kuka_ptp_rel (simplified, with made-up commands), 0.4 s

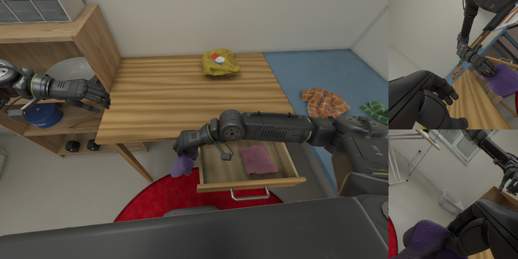R joints 56 47 -85 126 75 -34 -18, 339 12 843, 1 30 -95, 2 95 30, 2, tips 11 33 104, 18 48 106, 3 49 106, -11 42 103, -23 42 92. L joints 72 75 -74 100 -34 66 96, 451 245 982, 8 -43 -90, 5 90 -43, 31, tips 13 -18 104, 18 -61 105, 3 -61 105, -11 -61 102, -23 -63 91. Torso joints 671. Base. Head -6 57. Camera 122 -6 1331, 54 -5 -84, -10 -100 0

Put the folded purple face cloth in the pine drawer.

R: PTP_REL {A1 -4.27, A2 1.05, A3 -1.45, A4 -3.68, A5 5.88, A6 7.13, A7 -11.44}
R: GRIP(0.0)
L: GRIP(30.4)
